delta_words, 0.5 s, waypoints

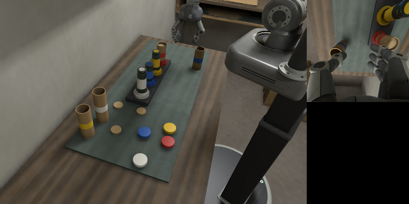R 197 531 1098, -3 100 0, -96 -3 27, 67, tips 0 -46 176, 30 44 178, 0 44 178, -30 44 178. Base. Camera 720, 3 67 74, 100 -5 0

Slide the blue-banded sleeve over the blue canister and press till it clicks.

R right 86 down 20 near 2 tipright 2 open 1t500500500i500500500m500500500r500500500 B500500500
